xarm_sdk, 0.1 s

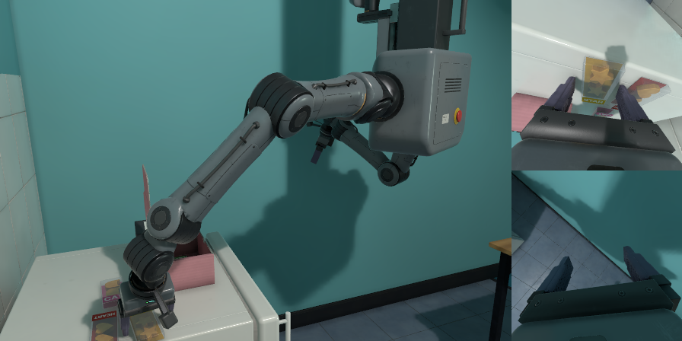R 579 -331 1019, 46 -8 -89, 39 -88 28, 94. L 235 780 870, 43 -14 -89, 31 95 0, 76. Camera -428 1124 1355, 68 -70 -22, -72 -69 -2
right.set_servo_cartesian([578.9, -330.8, 1018.8, 162.7, -21.7, 30.7])
right.set_gripper_position(850)
left.set_servo_cartesian([234.9, 779.7, 870.1, -180.0, 26.8, 161.9])
left.set_gripper_position(689)

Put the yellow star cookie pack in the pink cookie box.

right.set_servo_cartesian([578.8, -330.8, 1018.8, 162.7, -21.7, 30.7])
left.set_servo_cartesian([234.8, 779.5, 870.2, -180.0, 26.8, 161.9])
left.set_gripper_position(444)
